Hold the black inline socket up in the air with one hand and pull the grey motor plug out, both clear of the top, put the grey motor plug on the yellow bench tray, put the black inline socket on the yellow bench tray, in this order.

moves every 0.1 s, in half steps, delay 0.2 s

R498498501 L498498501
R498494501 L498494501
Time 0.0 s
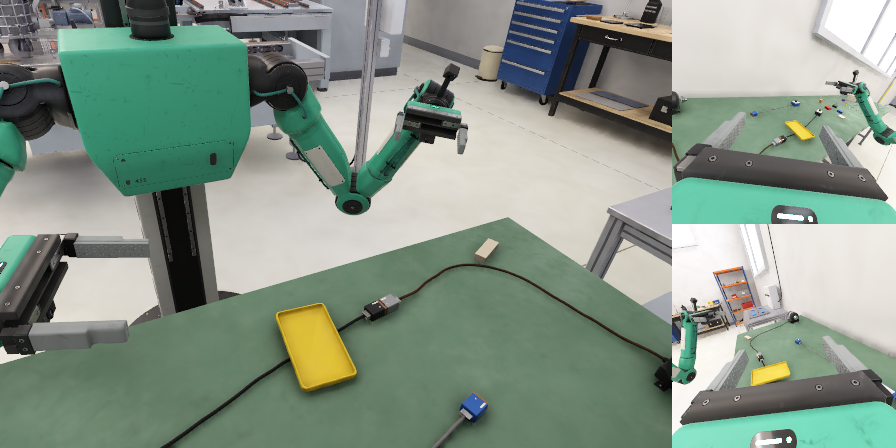C533 R450572331598506518517503402110e336627363 L544576439479507403403491521110e517651522

R498482501e502484499 L498482501e502484499
R498468501e501468502 L498468501e499468498
R497452503e502456499 L497454503e500456500
R497444503e503452495 L497444503e510450500
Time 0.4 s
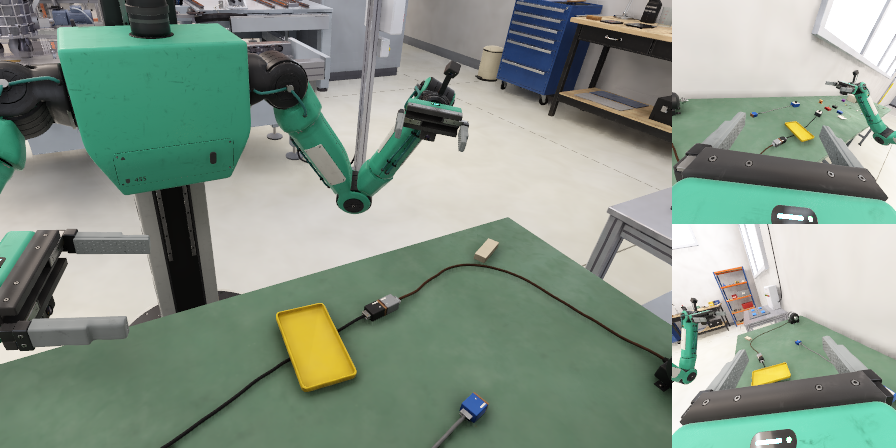C533 R450570331598506518517503402110e336626363 L544574439479507403403491521110e517650522

R498448501e502454496 L498448501e508452501
R498454501e502456499 L498452501e504456499
R498458501e501460502 L498458501e499458498
R497456503e503458500 L497456503e499458498
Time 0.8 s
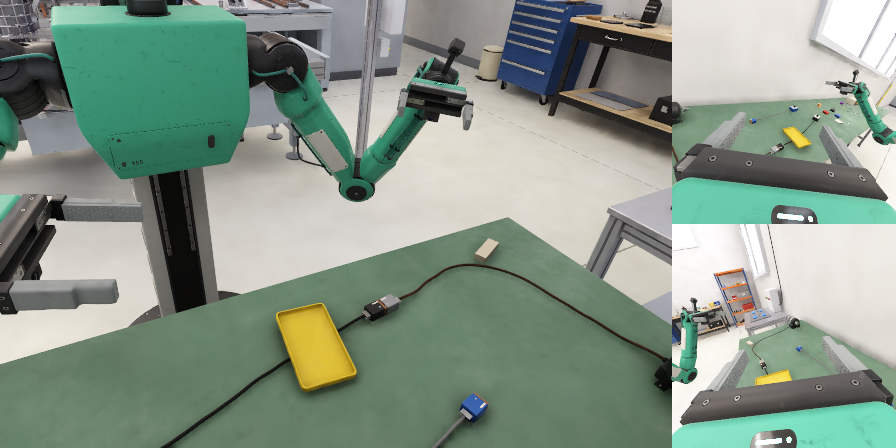C533 R450559331598506518517503402110e336616362 L544563439479507403403491521110e518640522

R497456503e503458500 L497458503e499458498
R498456501e502458499 L498456501e500458500
R498458501e501458502 L498458501e500458500
R498466501e501462504 L498466501e492462499
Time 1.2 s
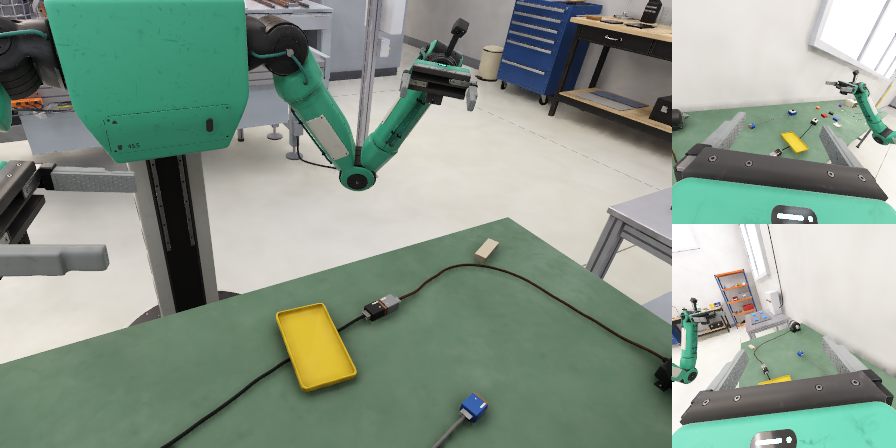C533 R450550332598506518517503402110e336607362 L544554439479507403403491521110e518631522

R497478503e499474506 L497478503e489474499
hold
hold
hold
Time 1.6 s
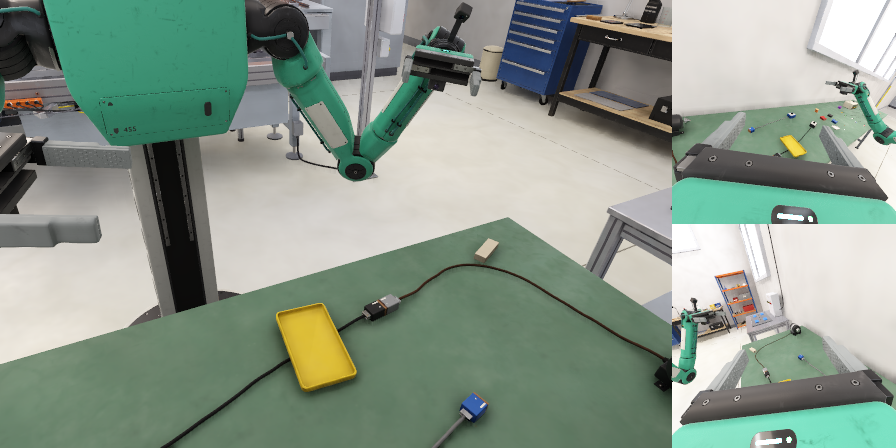C533 R450545332598506518517503402110e336600363 L544549439479507403403491521110e516623522

hold
hold
R513516510504510507500 L495516488505506496500
R530538517508520516500 L494536474511512491500
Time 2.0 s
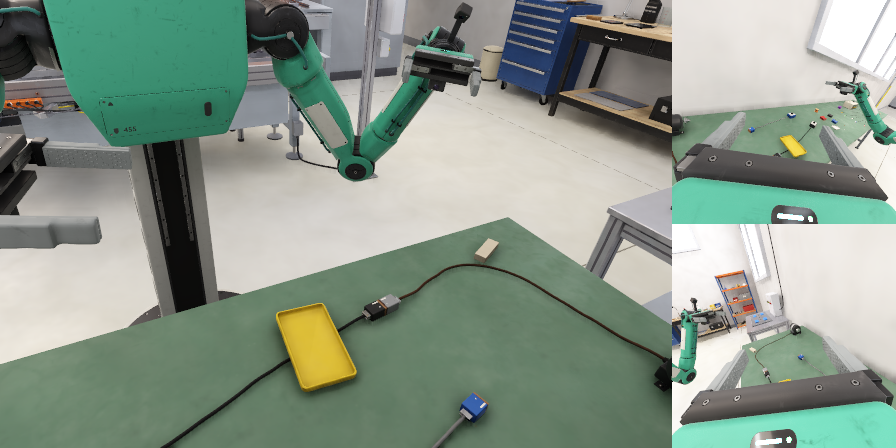C533 R450545331598506518517503402110e336600363 L544549439479507403403491521110e516623522

R538550523512524521500 L492554462514516489500
R539550525513524523500 L491562458517518486500
R539550525512526524500 L490566454519520485500
R539550525512526524500 L490566454517520483500
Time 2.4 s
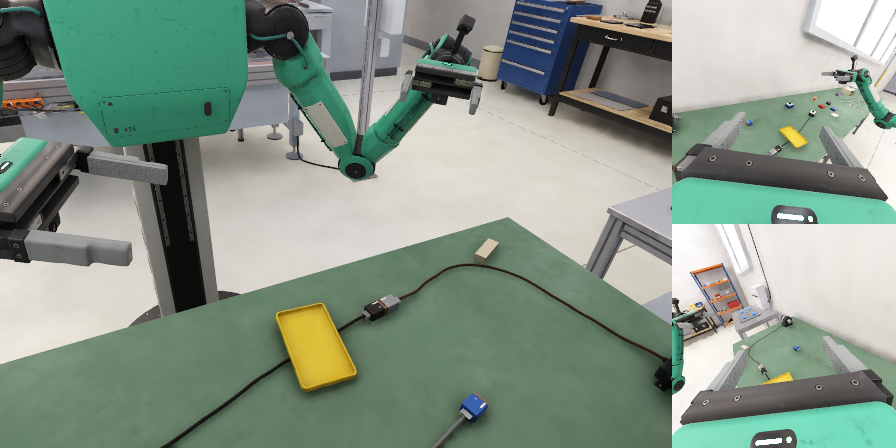C533 R456553335598517505503511401110e333599363 L543557432471516406404495529110e517623522

R537552526512526524500 L491566455519520485500
R537552526512526524500 L491566455519520485500e527486488
R537550526512526524500 L490566456519520485500e529484481
R537550526512526524500 L491566455519520485460
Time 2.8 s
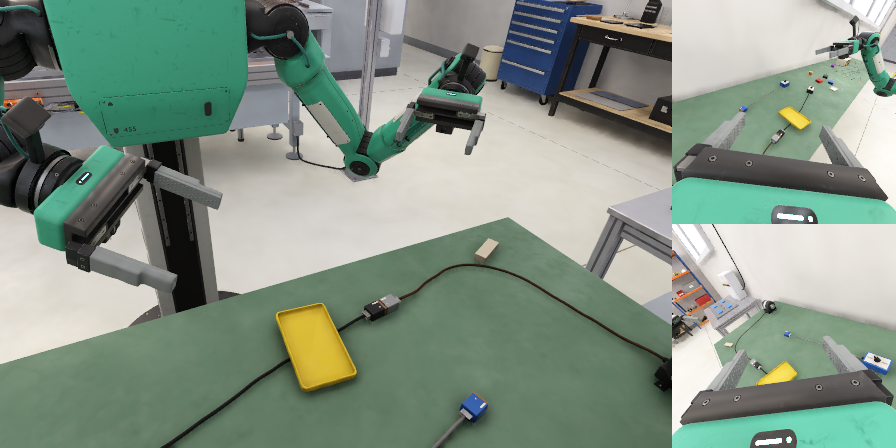C533 R465564340593534489482518403110e337598361 L541572422460532414410501543110e522620522

R534550526512526524500 L491568455519520485460
R534550526513526523500 L491566458517520483460
R536550528513526523500 L488566458517520483469
R534550529512526524500 L488566458519520485500e528484461
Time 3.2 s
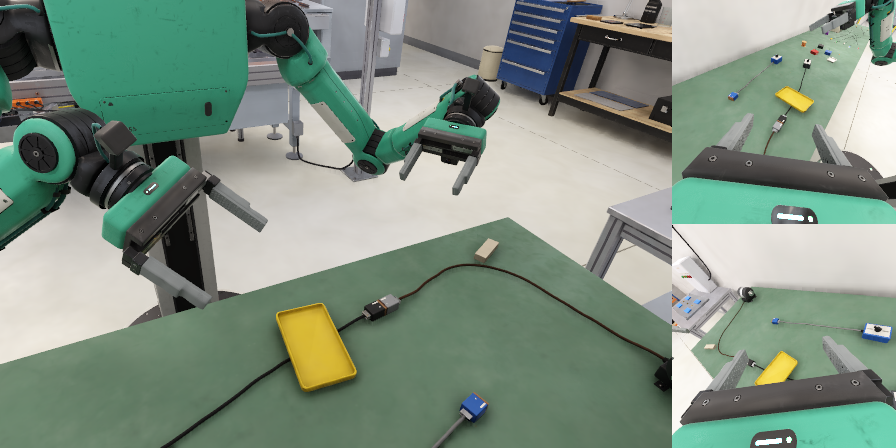C533 R473575345582551476461522411110e349601361 L539587412452547426417504556076e528616518

R533550527512526524500 L488566458519518485500e524488457
R533552527512526524500 L487566459519518485500e521488454
R532552526512526524500 L484566462519520485500e517488452
R532552526512526524500e569490508 L482566463517520483500e515490449
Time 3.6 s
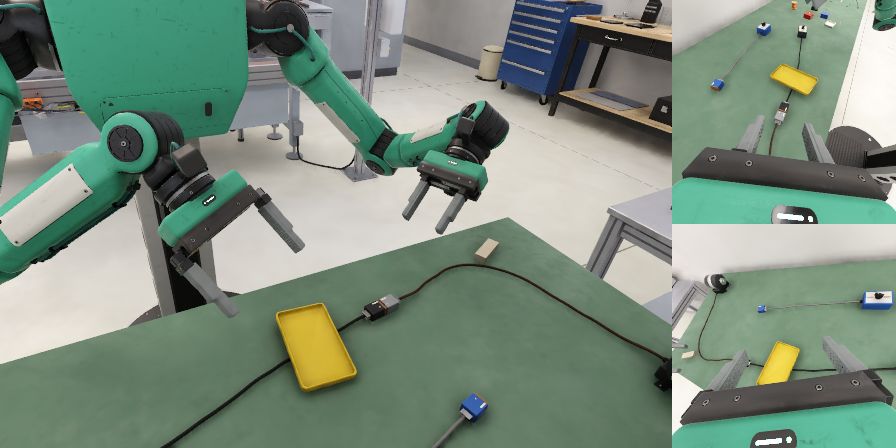C533 R481587350567567468441521422110e365602363 L537601403448562441427504568056e534613511

R530556524512526524500e559472493 L479562465517518483500e510494450
R529556523512526524500e553456482 L480556470517516486500
R527556520513526523500e551452484 L481544477512514490500
R524558516513526523500e554452487 L484532484508510491500
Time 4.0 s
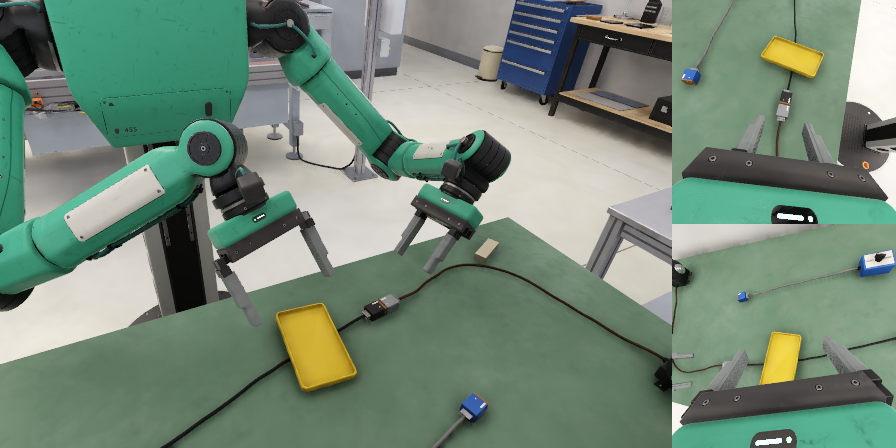C533 R488599356547580463424515437110e379600364 L534616395448574458438502578056e537611502

R523560515513524523500e555454491 L492516494503506495500
R520558512512524521500e553454495 L496504498502502499500
R516552507511522520500e548460499
R511542504508518516500e541468502
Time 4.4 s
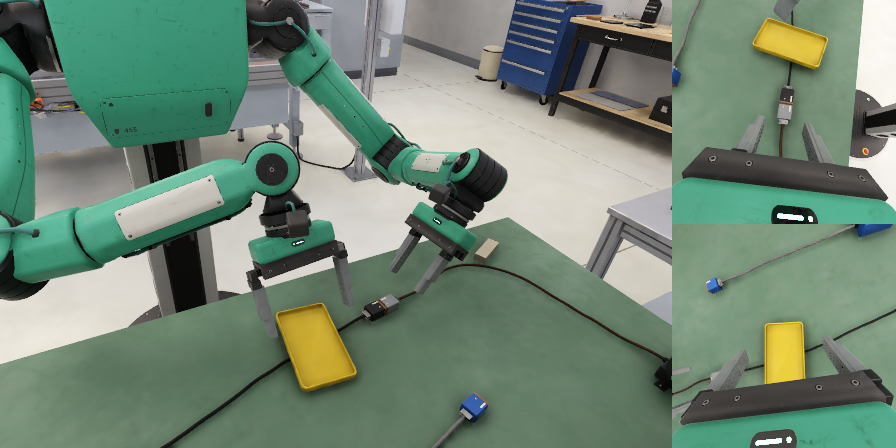C533 R493610358528589464413508451110e390590361 L532622392449579465443500582056e537611496

R504524502505510509500e523482502
hold
hold
hold
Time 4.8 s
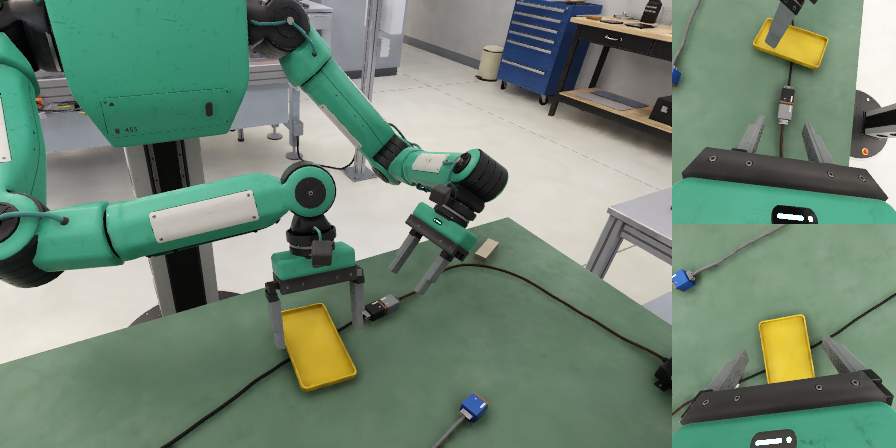C533 R497620359513593466407500463110e398583361 L532622392449579465443500582056e537611496

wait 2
L497496503
R496496501
L497496503
hold
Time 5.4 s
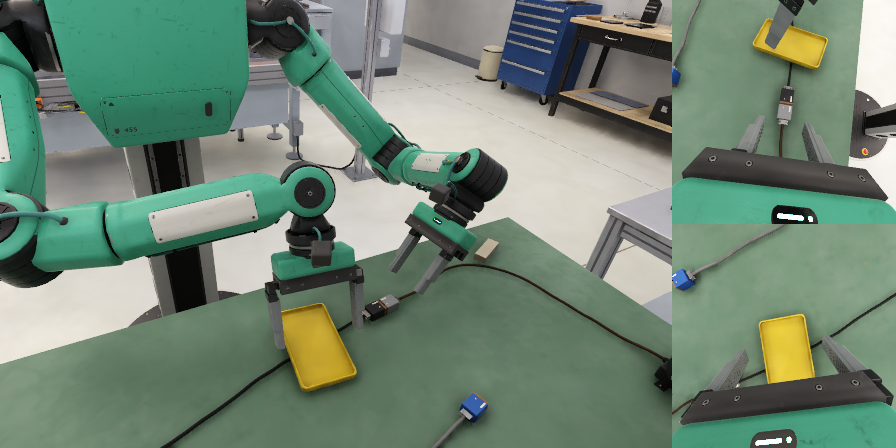C533 R497619359513593467407500463110e398583361 L532622392449579465443500582056e537611496

R498498501
hold
R499508498501500502500 L492506496
R501524492504500502500 L482520491
R503538487507500502500 L473532486
R503542487507500502500 L470538483
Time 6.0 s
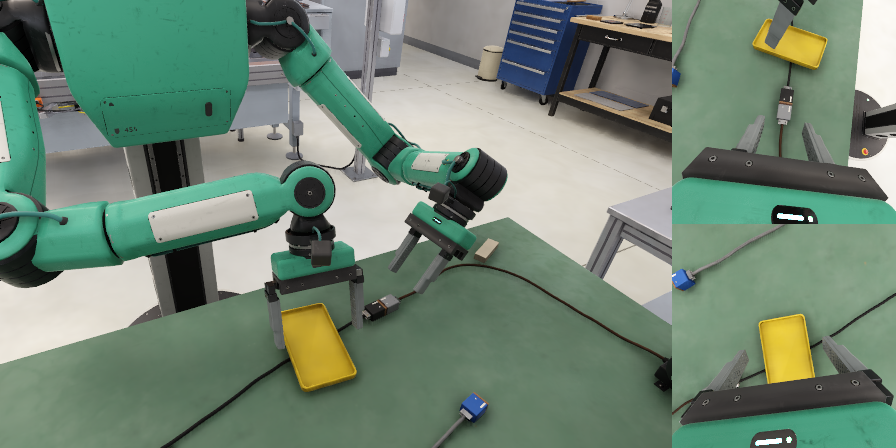C533 R496620359513593467407500463110e398583361 L531622392449579465443500582056e537611496

R502538490507500502500 L472534485
R501528492 L478526489
R501516494503500500500 L486516493
R499506498 L493506498
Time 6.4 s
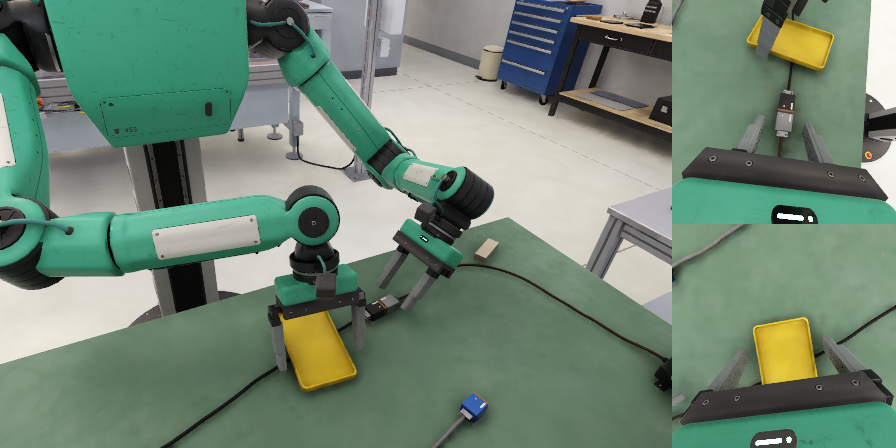C533 R498629357511595472407500463110e399586363 L526630389449579465444500583056e534614495

hold
hold
R497498500500500500460 L498496501500500500460
R497498500500500500460 L498498501500500500460
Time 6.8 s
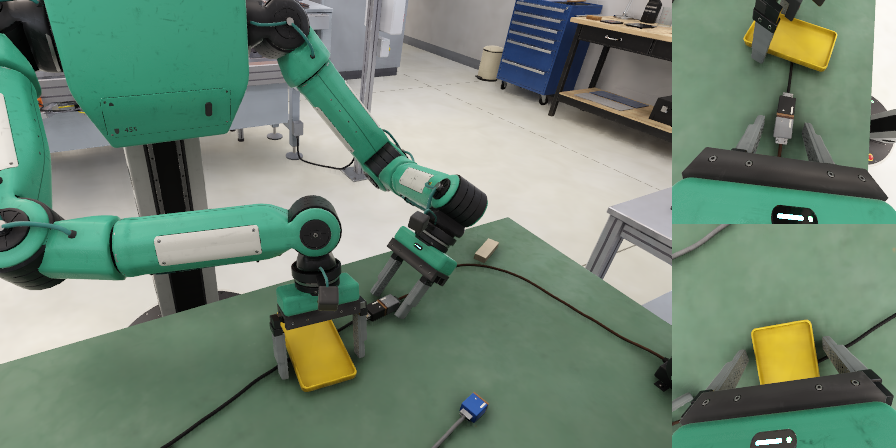C533 R498631356511596473407500463110e399586363 L525632388449579465443500582056e533615494

R497498500500500500460 L498498501500500500460
R497498500500500500460 L498498501499500498473
R496498501500500500490
R497498503499500498490
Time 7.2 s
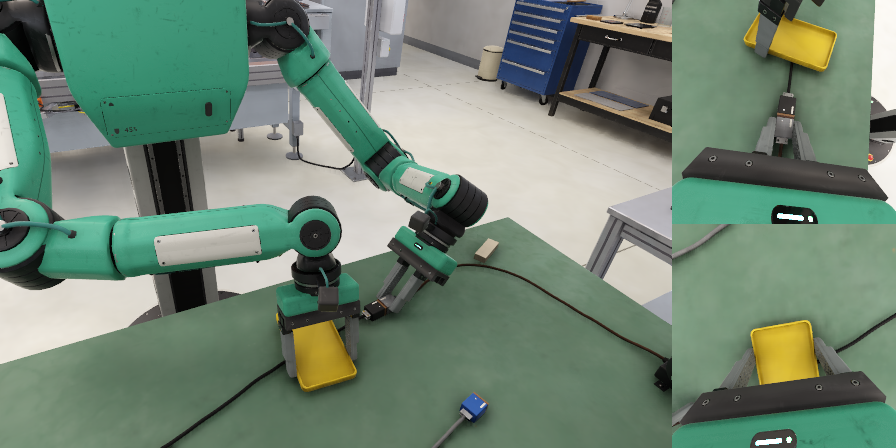C533 R498631356511596473407500463084e399586363 L525632388449579465443500582024e533615494

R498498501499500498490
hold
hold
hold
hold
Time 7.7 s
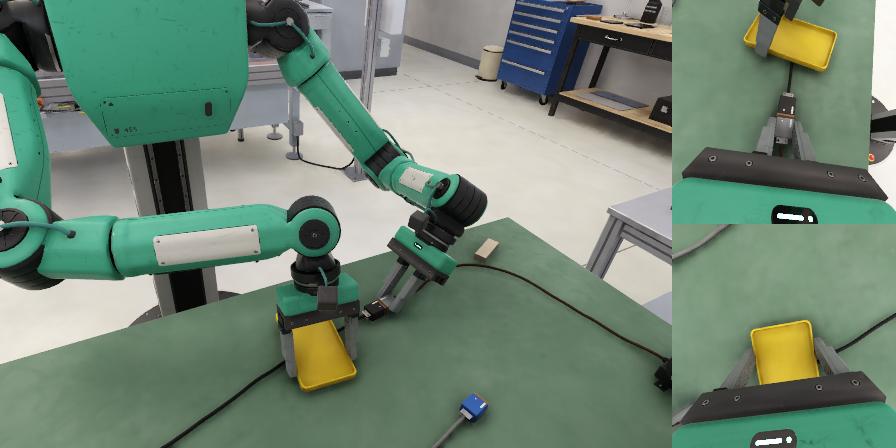C533 R498631356511596473407500463084e399586363 L525632388449579465443500582024e533615495

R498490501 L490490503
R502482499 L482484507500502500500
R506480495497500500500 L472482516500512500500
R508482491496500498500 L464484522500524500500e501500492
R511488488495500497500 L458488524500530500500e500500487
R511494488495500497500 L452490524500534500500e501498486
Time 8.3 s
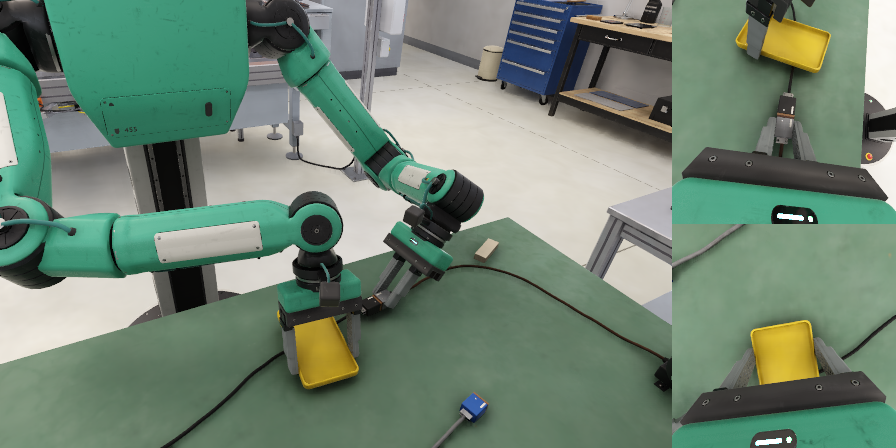C533 R499629355511595472407500463084e400585363 L522630390448579467446500584024e533614495

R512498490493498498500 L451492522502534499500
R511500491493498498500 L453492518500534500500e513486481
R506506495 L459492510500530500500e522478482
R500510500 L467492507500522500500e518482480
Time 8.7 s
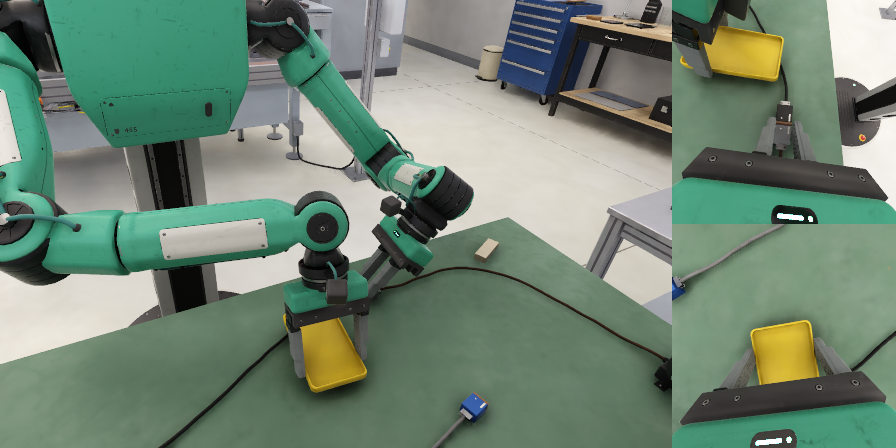C533 R501628353512594469407500463084e402584363 L514628394443579477464501593024e533614493

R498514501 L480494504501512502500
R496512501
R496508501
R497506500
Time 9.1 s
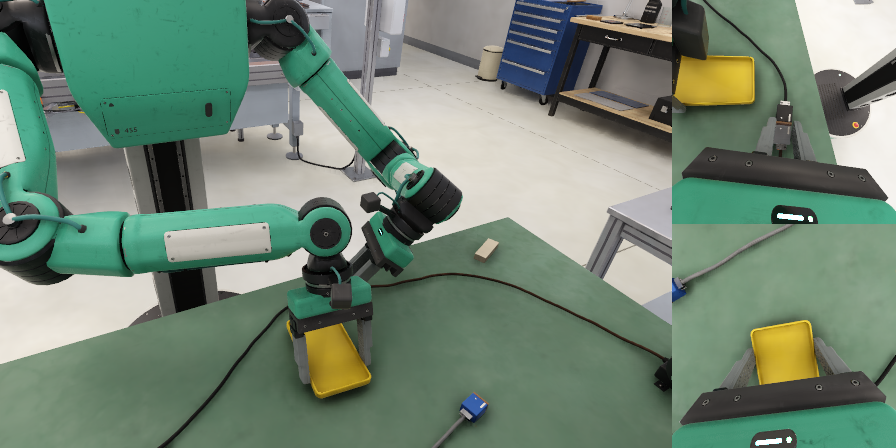C533 R503630352513593467407500462084e402584364 L506627396439579489483500599024e536611490

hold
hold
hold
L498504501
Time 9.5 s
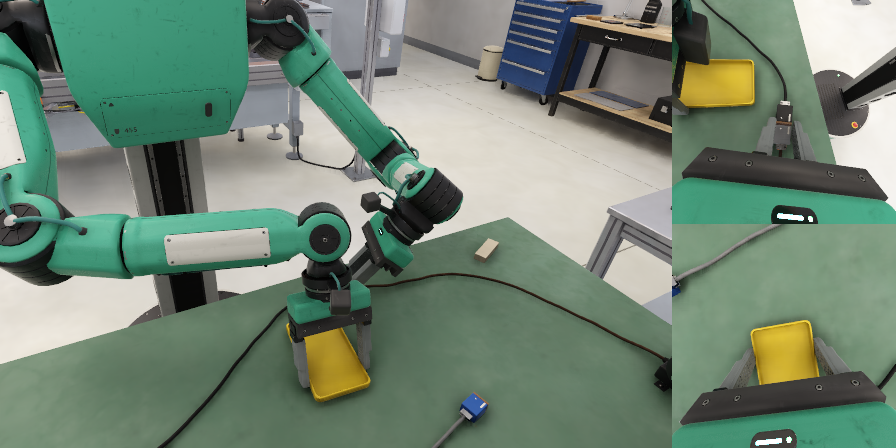C533 R503631352513594467407500462084e402585364 L506627396439579490483500599024e536611490

R497500500497502500526 L498508501500500500522
L497506503
hold
hold
hold
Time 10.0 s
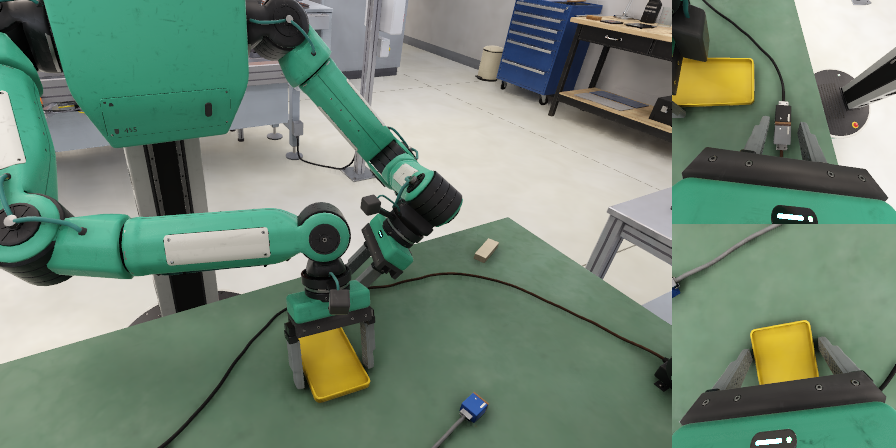C533 R503631352513593467407500463098e402585364 L506628396439579490483500599042e536611491

R498500501500500500500
hold
L497498500
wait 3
R498478501500494500500 L504506502499496498500
R497458500500488500500 L508512501499490498500
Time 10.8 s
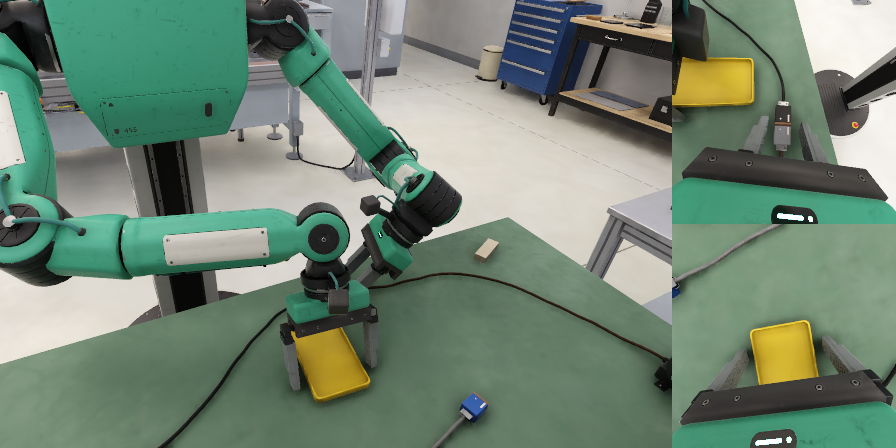C533 R503631352514593467407500463109e402585364 L506628396439579490483500599046e536611491

R499452498499478498500 L510514502500486500500
R498462501497468497500 L508510501500486500500
R497468500498462494500 L504506502
R498470501499460496500 L500502500500498500460
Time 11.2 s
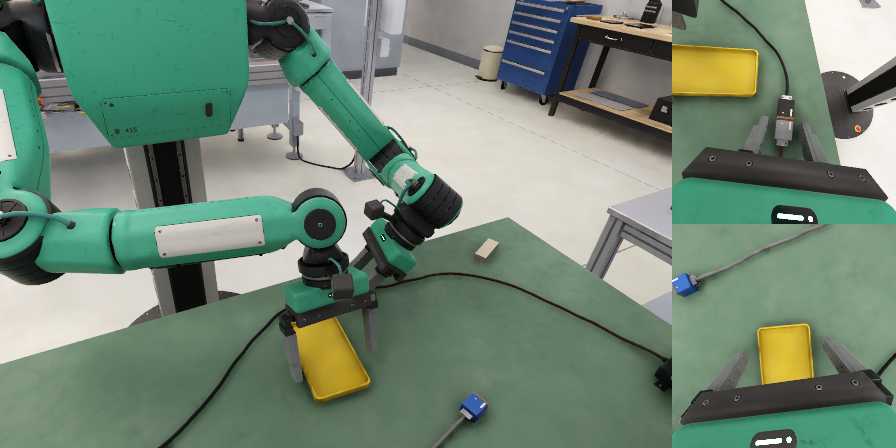C533 R503625352518593468412501452110e400582362 L508631396440579485476500597046e536612493

R498472501499460496500 L498498501500500500460
R500470503499462496500 L498498501500500500462
R496470501499462496500
R495468504499460496460
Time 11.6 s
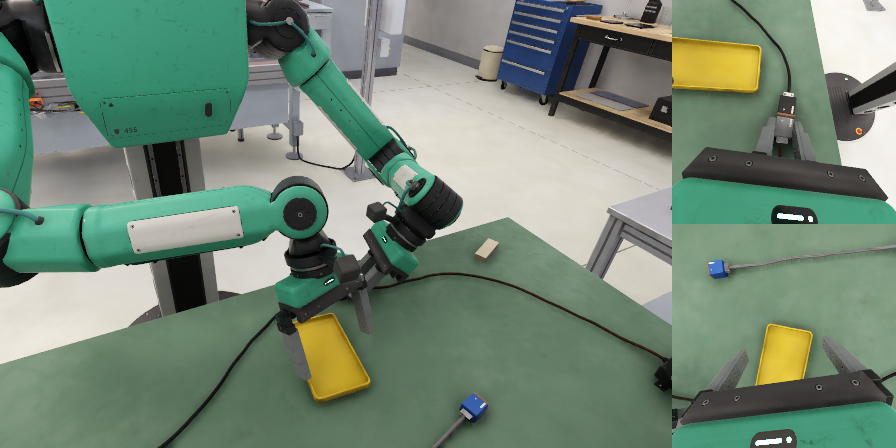C533 R503619352529592474430502429110e395580357 L509632396440579484474500596024e536612495

R494472502499460496460
R494472502499462496460 L496494498
R491472502499462496469 L491478489500498500500
R491472505498462494500 L484458477500494500500
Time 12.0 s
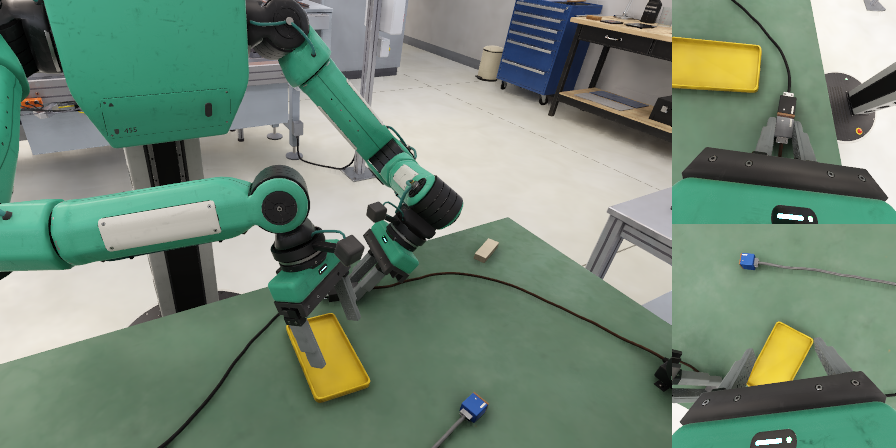C533 R503613352538591481450503414087e389577354 L509632396440579484474500596024e536612495

R487474503499462496500 L478438458499492498500
R485474504499462496500 L477426441499490498500e496492426
R483474504499460496500 L480428423500490500500e489488408
R483476504499460496500 L484442412500488500500
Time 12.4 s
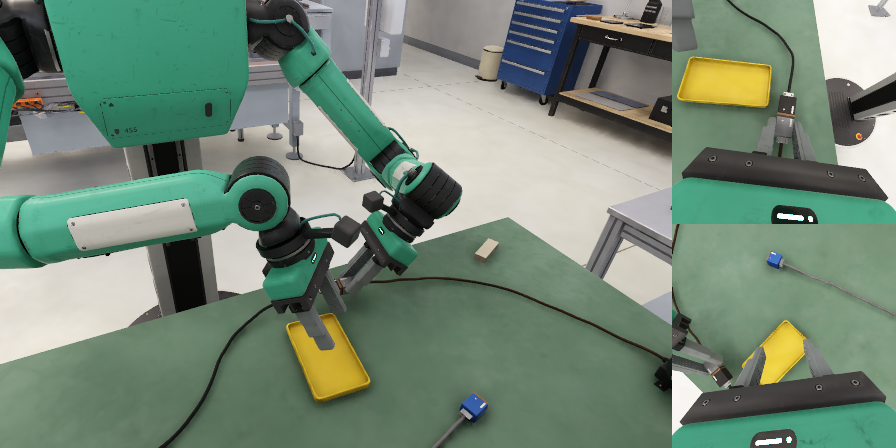C533 R501607353545589493479503402056e384574351 L506622389442579481470500595024e536611489

R481476502499462496500 L492456405500488500500
R478478505499462496500e482504497 L498468406500488500500
R477480506499462496500e482504497 L499478420497492500500
R474484506499462496500 L498484442497494500500
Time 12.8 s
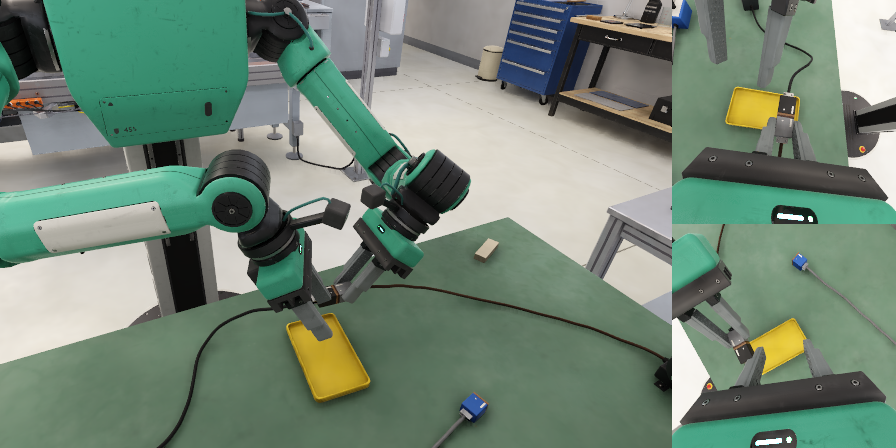C533 R498603353548588504504502400056e379572349 L504612373443579478463500593024e534608470

R474484506499460496500 L499490470
R474486506499464496500
R484490503500478497500
L500498503500498500500
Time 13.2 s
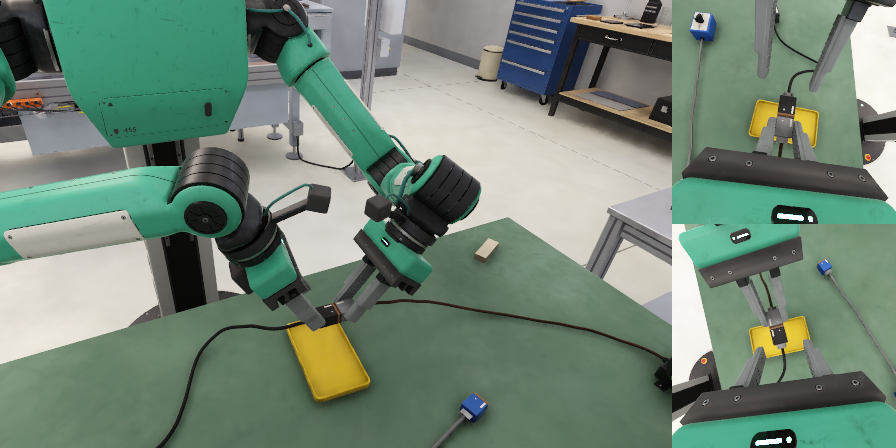C533 R492599354547586518536500407056e375572348 L504609360444579475459500591024e532604459

R500498503500498500500
L498498501
R498500504
R505512506
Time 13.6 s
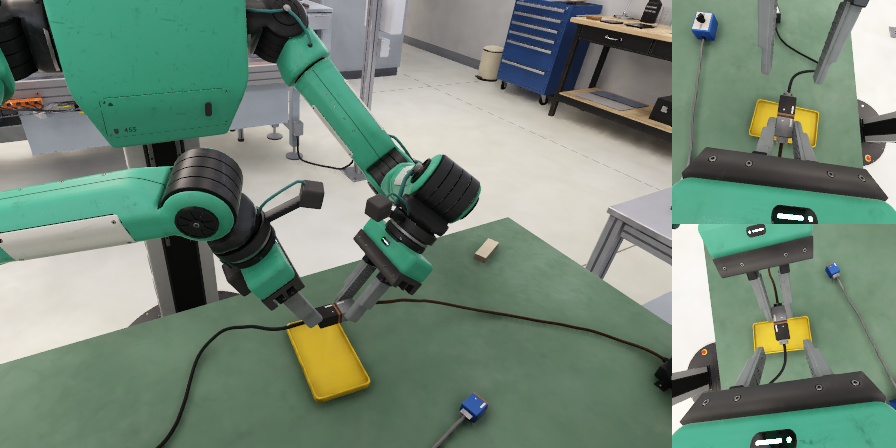C533 R491599354547586522542500409056e374572348 L504609360444579474458500591024e532604459

R515526511500498500500
R520534515500496500500
R520534515
R515528511500498500500
